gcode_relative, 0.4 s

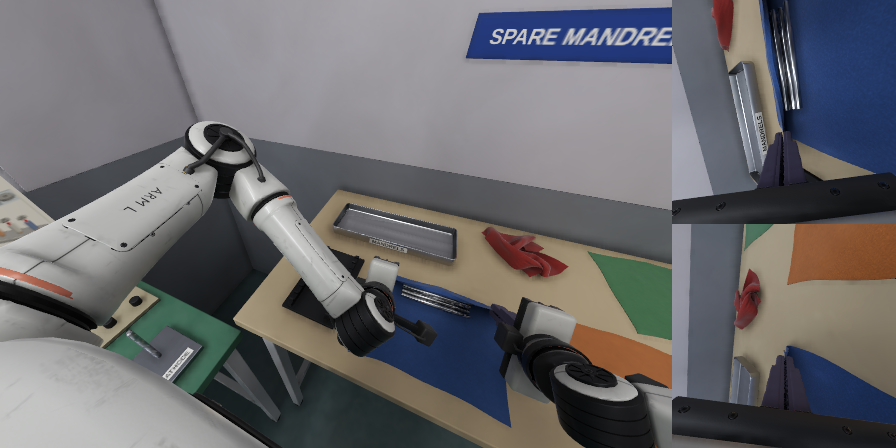R 508 -171 888, 79 2 -62, -61 -2 -79, 2. L 498 68 887, 80 3 -60, -60 -2 -80, 2. Base. Head 25 40. Camera 147 36 1330, 70 32 -64, 42 -91 0

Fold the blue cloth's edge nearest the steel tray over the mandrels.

T1 G91 G1 X0.1 Y-1.0 Z0.6 A0.0 B0.0 C0.0 S4.3
T2 G91 G1 X-2.2 Y-0.1 Z-0.7 A0.1 B-0.8 C0.0 S4.2
